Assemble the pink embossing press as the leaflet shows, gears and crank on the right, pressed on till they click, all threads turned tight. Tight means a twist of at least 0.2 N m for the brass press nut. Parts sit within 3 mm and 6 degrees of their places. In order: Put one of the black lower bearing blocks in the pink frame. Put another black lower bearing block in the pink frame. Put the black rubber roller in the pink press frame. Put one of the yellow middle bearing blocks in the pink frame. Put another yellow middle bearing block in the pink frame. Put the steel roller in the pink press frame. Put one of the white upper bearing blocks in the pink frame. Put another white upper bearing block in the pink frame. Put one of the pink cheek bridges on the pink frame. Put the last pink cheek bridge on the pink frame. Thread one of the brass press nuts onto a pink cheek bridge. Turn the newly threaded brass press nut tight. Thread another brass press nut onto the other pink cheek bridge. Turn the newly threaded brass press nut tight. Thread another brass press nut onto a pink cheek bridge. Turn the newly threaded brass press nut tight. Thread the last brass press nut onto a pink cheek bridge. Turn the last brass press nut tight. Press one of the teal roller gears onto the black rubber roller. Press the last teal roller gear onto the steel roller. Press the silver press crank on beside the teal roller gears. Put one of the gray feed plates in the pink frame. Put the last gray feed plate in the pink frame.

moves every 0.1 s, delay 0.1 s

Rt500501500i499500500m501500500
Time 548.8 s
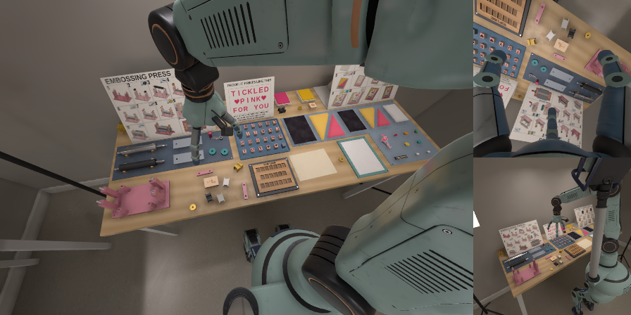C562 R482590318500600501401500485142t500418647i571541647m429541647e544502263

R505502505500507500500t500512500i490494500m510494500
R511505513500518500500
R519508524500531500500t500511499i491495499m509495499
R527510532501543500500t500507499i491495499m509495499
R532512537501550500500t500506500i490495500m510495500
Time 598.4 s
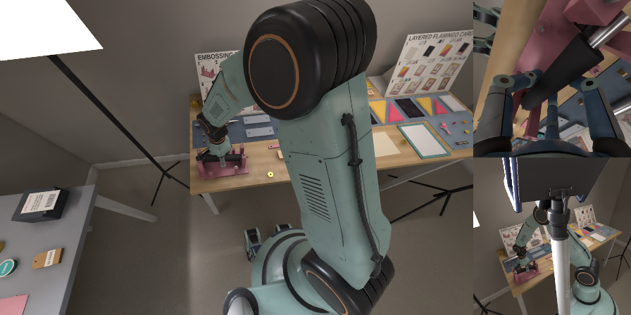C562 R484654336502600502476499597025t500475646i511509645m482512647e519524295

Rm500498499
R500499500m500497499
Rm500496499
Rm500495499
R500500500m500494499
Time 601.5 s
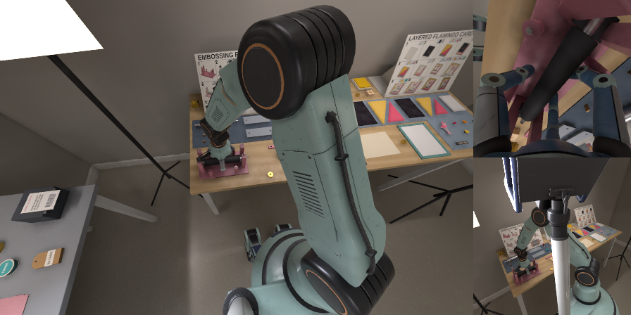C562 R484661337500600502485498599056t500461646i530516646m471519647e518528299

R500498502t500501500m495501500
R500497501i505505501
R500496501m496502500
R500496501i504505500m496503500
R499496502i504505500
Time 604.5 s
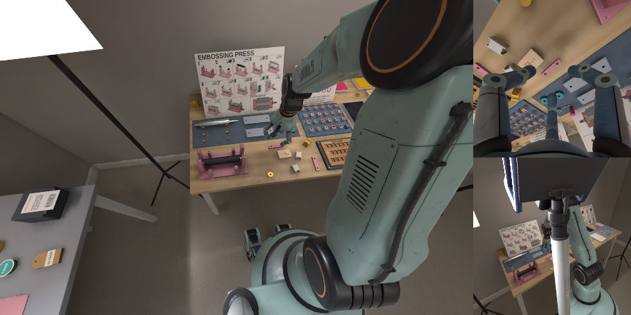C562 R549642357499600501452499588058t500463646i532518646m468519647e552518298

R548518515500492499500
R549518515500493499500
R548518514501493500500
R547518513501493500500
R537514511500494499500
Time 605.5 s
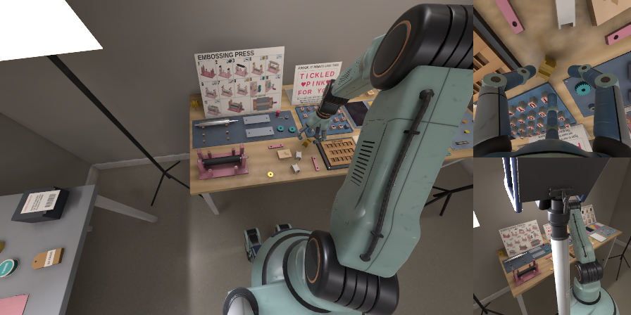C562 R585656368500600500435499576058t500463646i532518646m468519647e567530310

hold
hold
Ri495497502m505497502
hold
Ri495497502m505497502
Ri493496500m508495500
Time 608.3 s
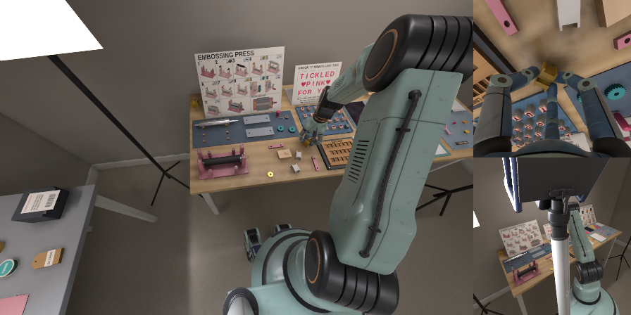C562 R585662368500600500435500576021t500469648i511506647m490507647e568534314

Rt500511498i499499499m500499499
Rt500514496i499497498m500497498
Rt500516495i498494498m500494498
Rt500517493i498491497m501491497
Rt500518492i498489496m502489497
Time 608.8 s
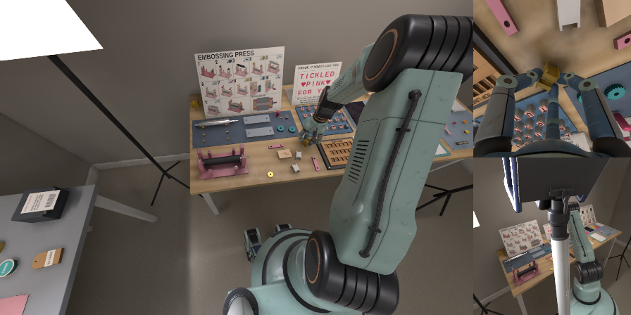C562 R585662368500600500435500576019t500475648i510509647m489509647e568534314

Ri496489496m503489497
hold
R500498500
R498490499500501500500
R494481498501505500500
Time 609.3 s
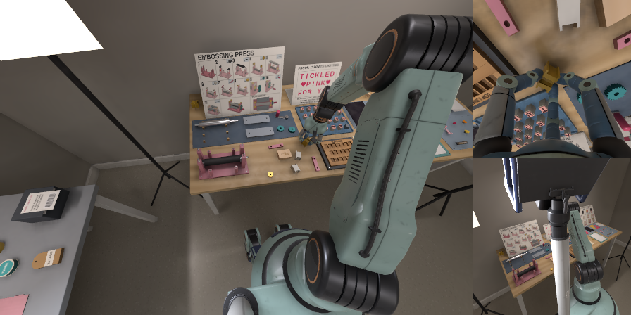C562 R584662368500600500435500576019t500476648i510509647m489509647e568533313

R481475493501516501500
R467474487501527503500
R457475484500535504500
R454477483500538504500
R453477482499539504500
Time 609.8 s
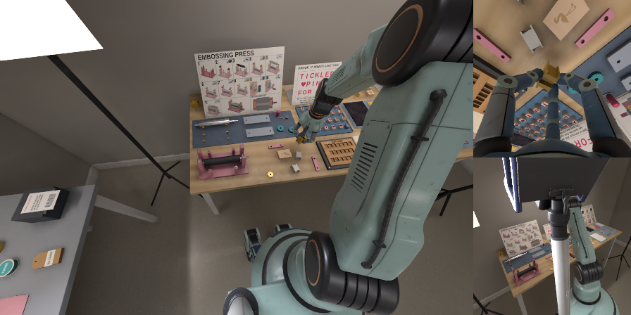C562 R569649362496600502474497596019t500476648i510509647m489509647e559521302

R454478482499538504500
R454478482499539505500
R453478482498539506500
R453477482497539506500
R453477483497539506500
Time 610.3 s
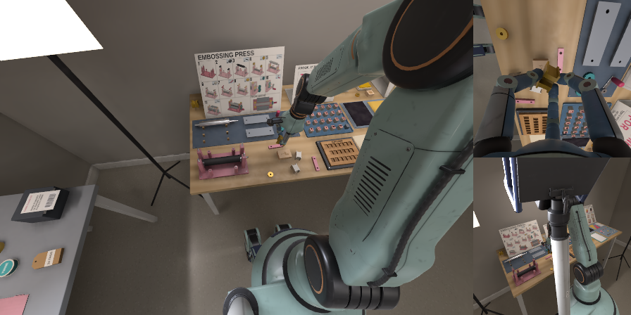C562 R544637351491599505545500590019t500476648i510509647m489509647e550511287

R452477482497539506500
R453478482497538506500
R453478483496538506500
R455481483496537507500
R465495487496528506500
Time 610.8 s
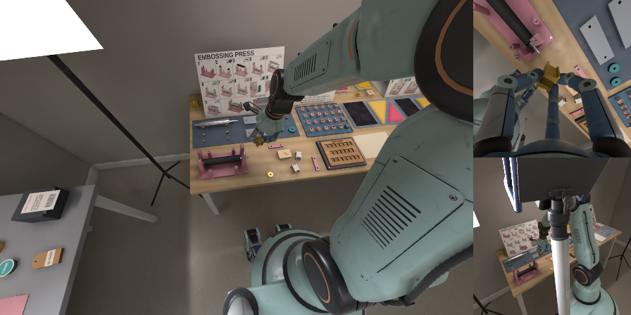C562 R518624341485599508592511537019t500476648i510509647m489509647e546505273

R478511492497518504500
R489519497498509502500
R497519499
R500514499
R500509500
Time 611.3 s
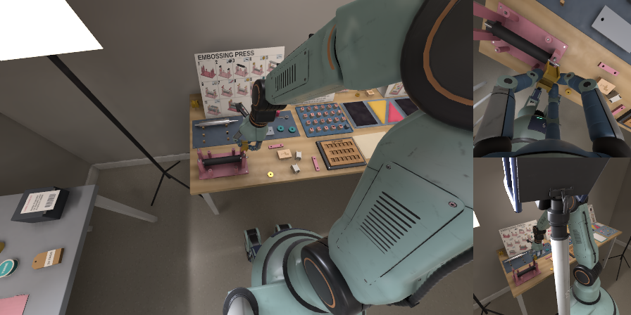C562 R510631338483598508598516514019t500476648i510509647m489509647e544507278

R500503500
hold
hold
R500502501
R501505501499500499500
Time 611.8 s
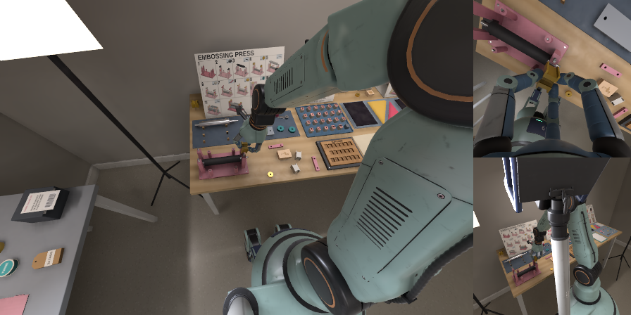C562 R510632338482598508598516515019t500476648i510509647m489509647e543508279

R501506501
R500505501
R500503500
R500502499
R498501498499500499500
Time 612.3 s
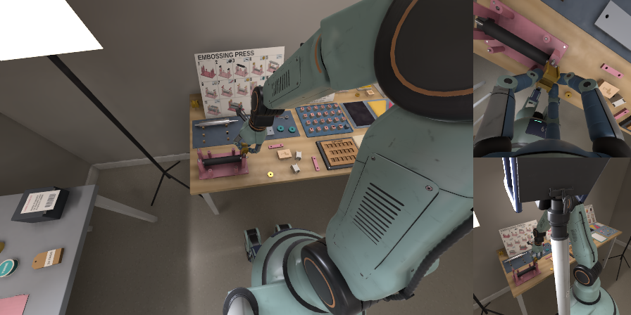C562 R510635338483598508598515514019t500476648i510509647m489509647e542508280

R496500498498500497500
R495501499497499494500
R495501501495499490500
R498501501495499490500
R500501502497499493500
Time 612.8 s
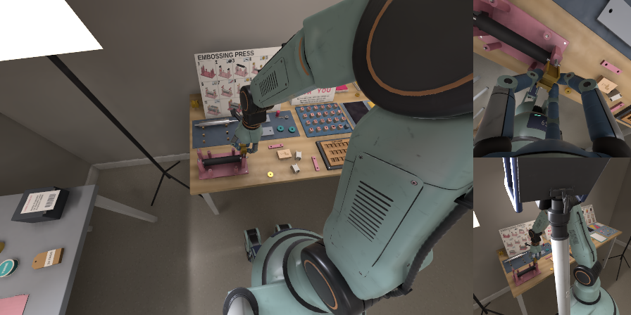C562 R509635338494600502599505515019t500476648i510509647m490509647e540510283

R500502501
R499502501
R499501500500499500500
hold
R500500500
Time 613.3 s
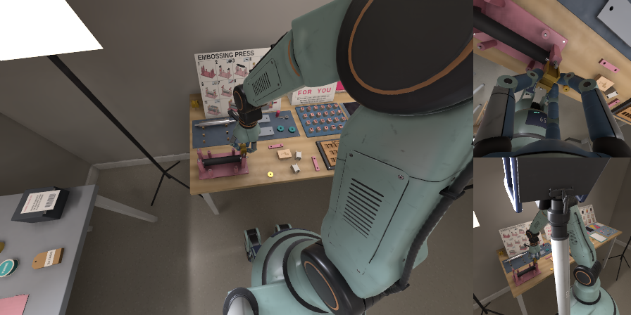C562 R509636339498600500599501516019t500476648i510509647m490509647e538511285

hold
R501502500
R500510500
R500519500499500500500
R500525500
R501528500499501500500
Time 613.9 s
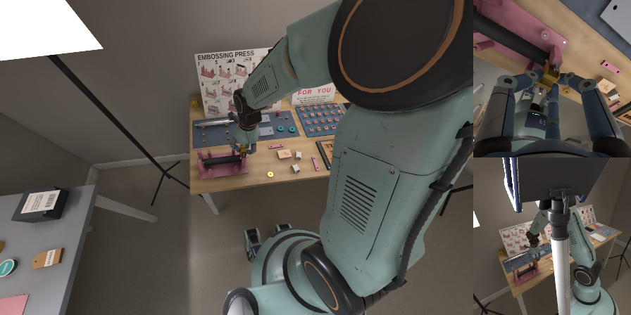C562 R509642339499600499599502516019t500476648i510509647m490509647e536515290

R501522500
R500514500
R500507500
hold
hold
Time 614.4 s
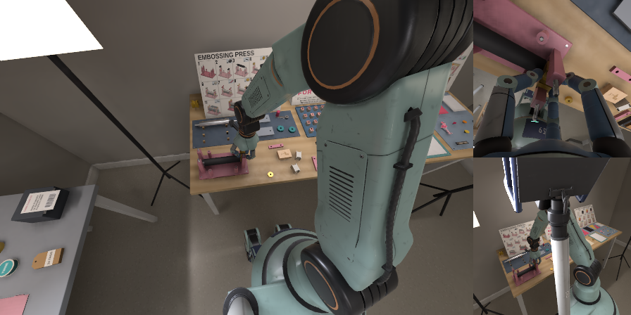C562 R509650339498600499599502515018t500475648i510509647m490509647e534518294

Rt500498499i502501500m501500500
Rt500495498i504502500m500499500
Rt500495498i505503500
Rt500495498i505502500
R500500500t500491499i501500500
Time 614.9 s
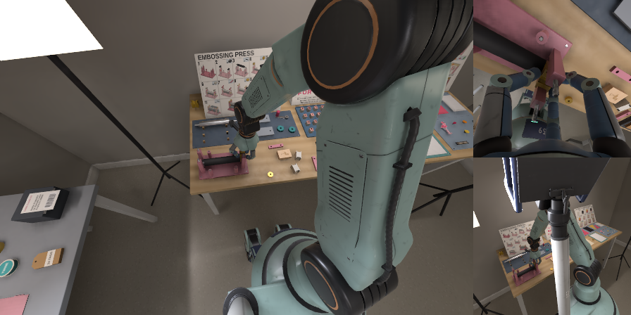C562 R509650339499600499599502515025t500470646i514511647m490509647e534518294

Rt500488501i498499500
Rm499499500
Rt500496501i497499500
Rt500499501
hold
hold
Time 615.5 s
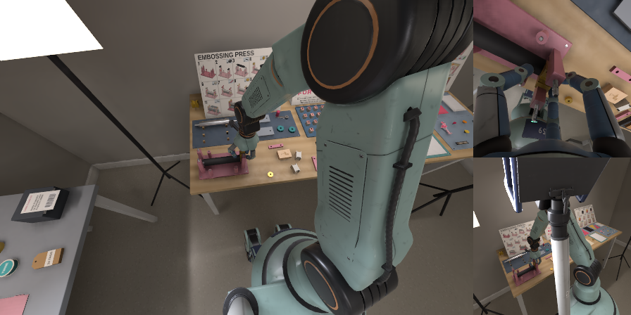C562 R509650339498600499599502515031t500458648i511510647m489509647e534518294

Rm500499499
hold
R502498500m501499500
R504494501
R504483501
R501472500t500502499i501499500m498500500
R500463500t500503499i502498500
R500461500m497500500
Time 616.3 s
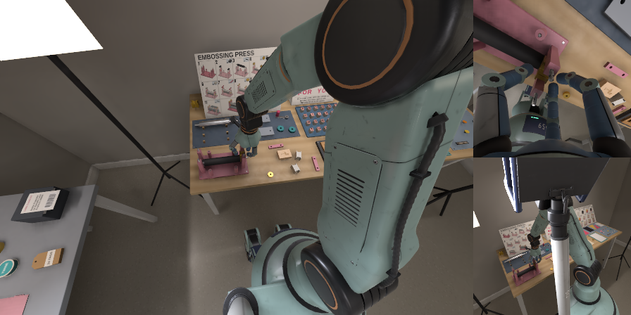C562 R510641339498600499599502515030t500460647i512510647m489508647e537513287

R500469500t500502500
R500479500499500499500
R499489501t500501500
hold
R500500500
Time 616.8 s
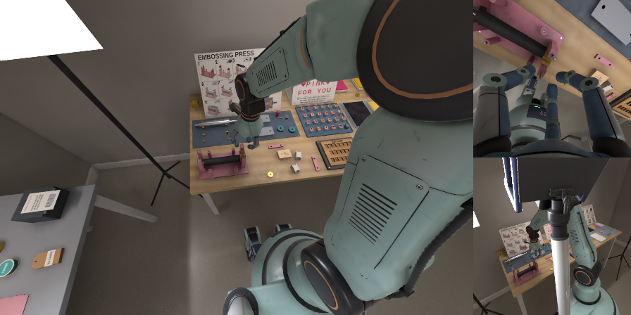C562 R510628339499600499599501515030t500462647i513508647m487508647e540509281

hold
B501501500
B507505500
B519512500
B532520501
B542526501
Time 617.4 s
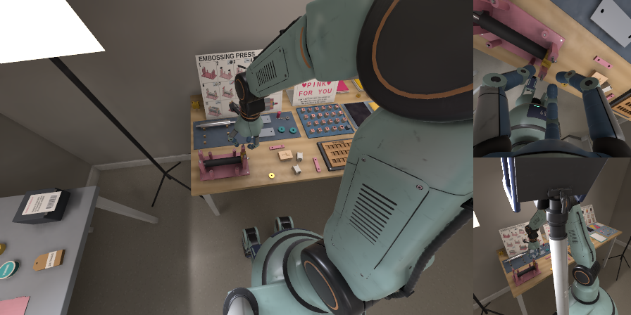C561 R510628339499600499599501515030t500462647i513508647m487508647e537509285

B548529501
B547529500
B543527500
B535521500
B524514501
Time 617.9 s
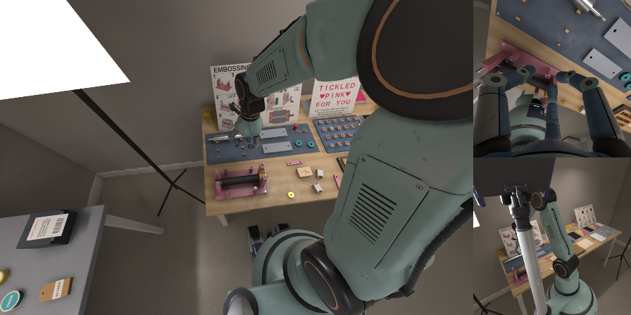C562 R510629339499600498599501515030t500462647i513508647m487508647e539509282

B510506501
hold
hold
hold
hold
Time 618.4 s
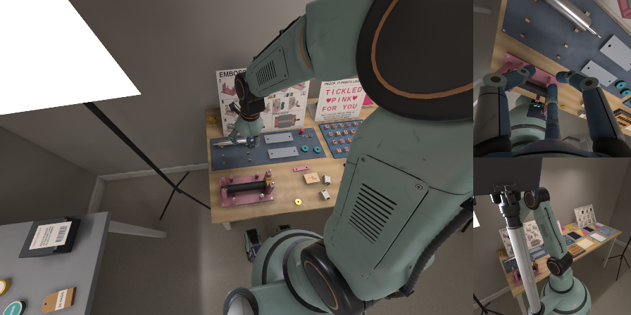C561 R510628339499600499599501515030t500462647i513508647m487508647e539509282

hold
hold
hold
R493503506501494499500
R484507514503486498500
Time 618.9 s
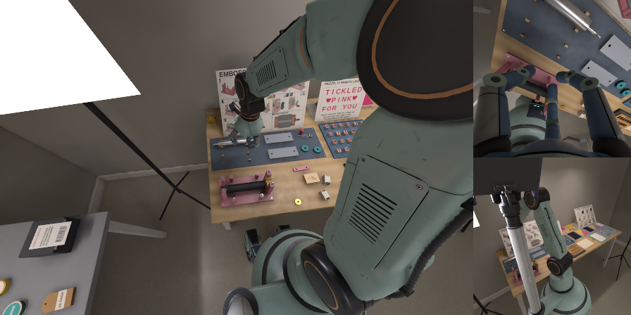C562 R510629339499600499599501515030t500462647i513508647m487508647e540509282

R474511523504477497500
R467514529505470496500
R463515532505468495500
R463516532505467495500
R463516532505467494500
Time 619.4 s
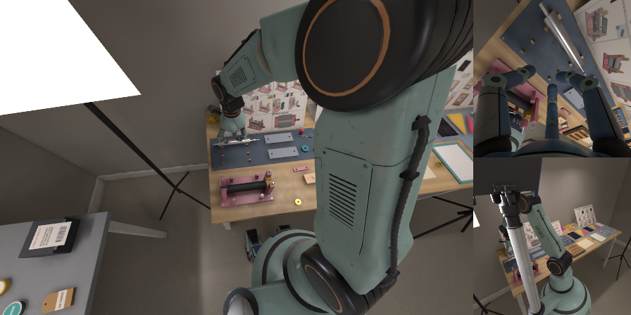C562 R494635353506600507579491560030t500462647i513508647m487508647e527520294

R462516533505466493500
R462516533504467492500
R463516533503467491500
R462516533503467491500
R465516533503469491500
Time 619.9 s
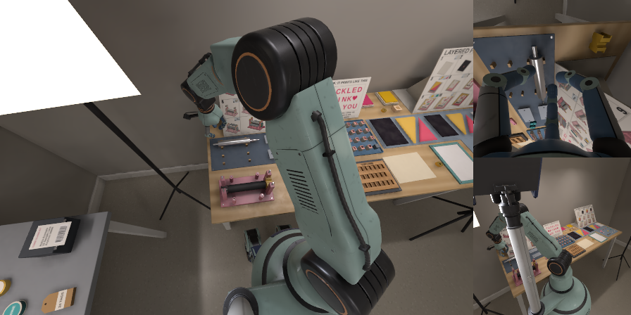C562 R473644371513597519527478594030t500462647i513508647m487508647e511538304

R472517536502474491500
R482517539502480493500
R494517542502487496500
R503516542501494498500
R507513535501498500500
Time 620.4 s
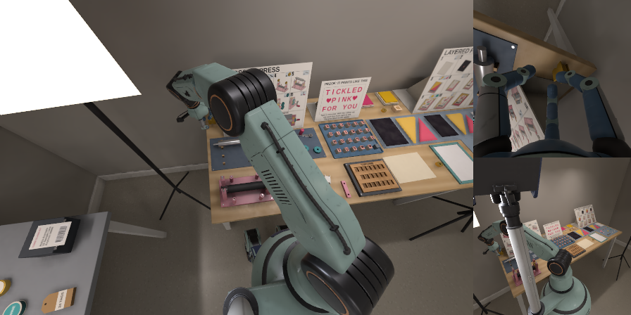C562 R463652391516595527487475596030t500462647i513508647m487508647e503561314

R506510525
R504504513
R502501504
hold
hold
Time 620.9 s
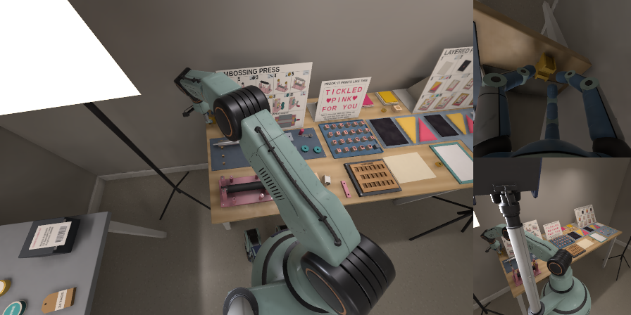C562 R465656400516595527486475596030t500462647i513508647m487508647e504568317

R500506502
R500512503
R501513503
R502510502
R501506502
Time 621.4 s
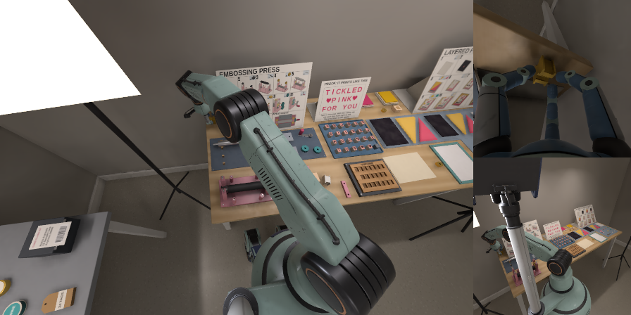C562 R465660401516595528486474596030t500462647i513508647m487508647e503572318

R501504502
hold
hold
hold
Rt500508501i497498500m503498500
hold
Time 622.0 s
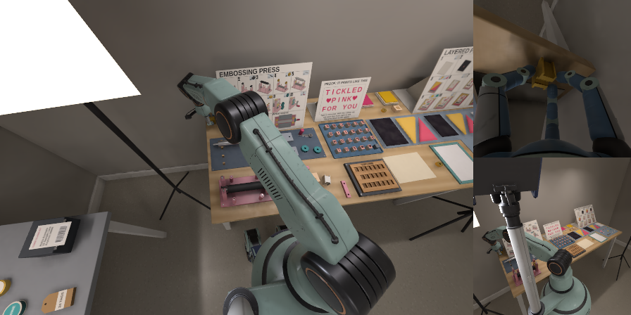C562 R465661402516595528486474596030t500462647i513508647m487508647e503573319

Rt500509501
Rt500510500
Rt500511499i498498500m502498499
Rt500513497i497496499m502496498
R500501500t500516494i497494498m502494497
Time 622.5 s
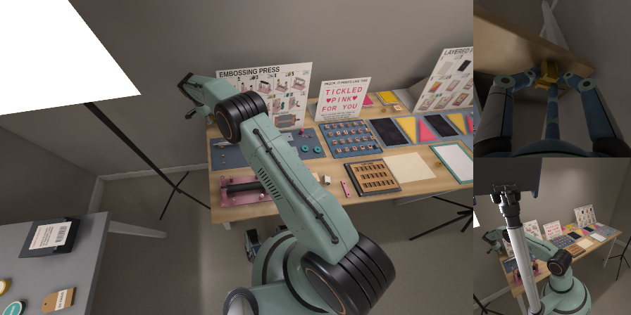C562 R465661402516595528486474596021t500472649i511508648m489508648e503573319

Rt500517494i496492497m501492497
Rt500517493i497490496m502490496
Rt500518493i497489496m504489496
hold
hold
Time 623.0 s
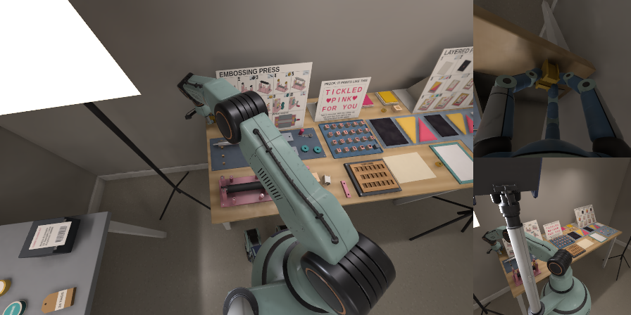C562 R465661402516595528486474596019t500474648i510508647m489508647e503573319

R497497490
R495492479
R492486467500501500500
R492483457499503501500
R498481454499508503500
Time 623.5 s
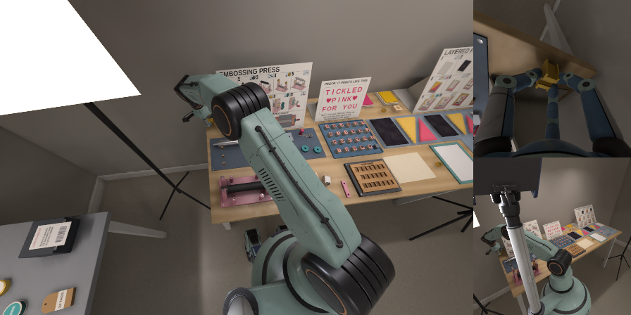C562 R463658391516595528488474596019t500474648i510508647m489508647e503558313

R504480453498514504500
R510479453498519506500
R514479453497523507500
R517479453496525506500
R517479453496526506500
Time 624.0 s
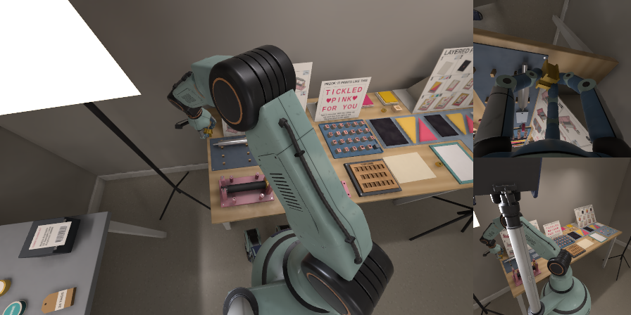C562 R468647366513597521520477595019t500474648i510508647m489508647e510535301

R517480454496526505500
R518480453496526505500
R517480454496526504500
R517479453496527504500
R517479454496526503500
